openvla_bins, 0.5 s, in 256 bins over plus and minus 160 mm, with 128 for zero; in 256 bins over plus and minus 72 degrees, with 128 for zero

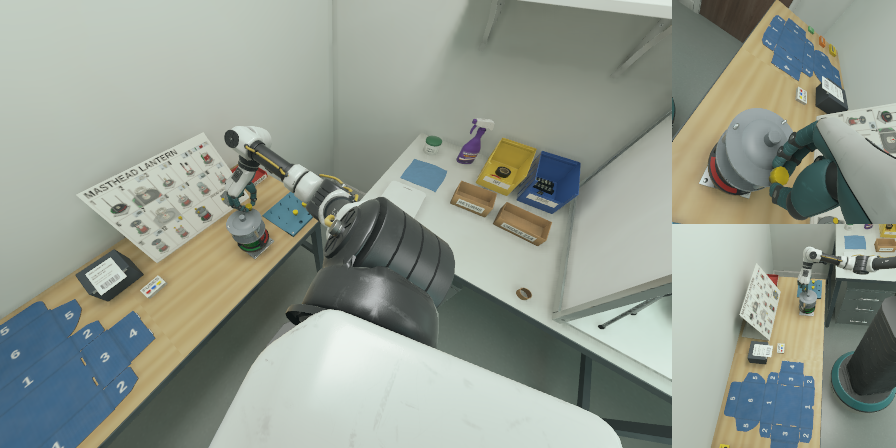R -298 -63 763, 1 58 81, -73 56 -39, 14, tips 14 32 124, 23 61 125, 6 61 125, -10 40 65, -21 39 59. Base. Head -69 54. Camera 1553, 0 -59 -81

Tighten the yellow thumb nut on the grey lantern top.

128 129 126 128 179 199 0 130 133 125 127 125 127 127 123 127 128 128 125 128 128 126 128 128 128 128 128
